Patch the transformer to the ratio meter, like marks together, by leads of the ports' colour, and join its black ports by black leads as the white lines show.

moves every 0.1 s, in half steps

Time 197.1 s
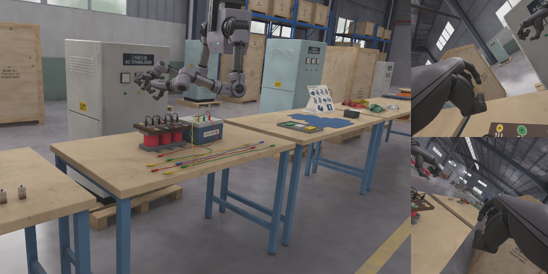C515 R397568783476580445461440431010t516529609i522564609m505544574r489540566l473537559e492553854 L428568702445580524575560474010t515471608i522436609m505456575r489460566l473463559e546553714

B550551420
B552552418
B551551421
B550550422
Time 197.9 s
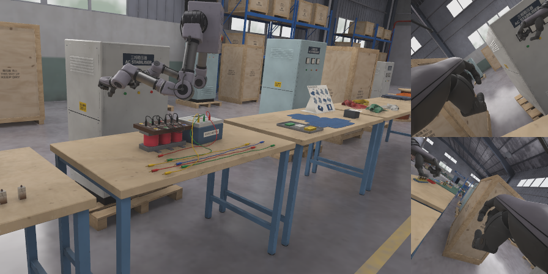C515 R375568795452580463432440458010t516529609i522564609m505544574r489540566l473537559e493553814 L363568709463580548554560441010t515471608i522436609m505456575r489460566l473463559e476553664

B541542435
B538540439
B534536445
B531532451
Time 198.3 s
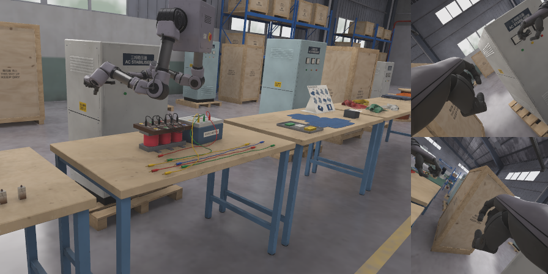C515 R369568801447580471426440469010t516529609i522564609m505544574r489540566l473537559e488553799 L344568718471580553544560433010t515471608i522436609m505456575r489460566l473463559e445553655

B527529457
B522524463
B518520470
B513515478
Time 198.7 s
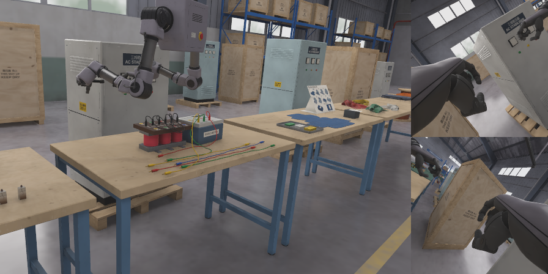C515 R366568806444580478423440478010t516529609i522564609m505544574r489540566l473537559e484553790 L331568728478580556535560429010t515471608i522436609m505456575r489460566l473463559e424553652

B508510486
B504505493
B500503496
B496506492
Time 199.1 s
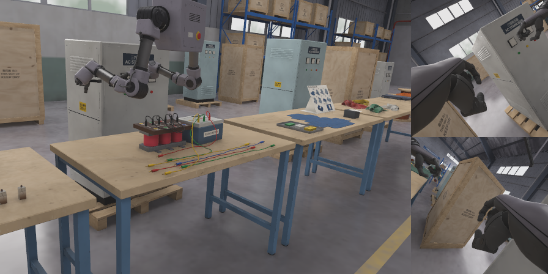C515 R365568807443580479423440480010t516529609i522564609m505544574r489540566l473537559e482553788 L329568729479580557534560428010t515471608i522436609m505456575r489460566l473463559e419553651

B492512485
B488518477
B485523470
B482529462
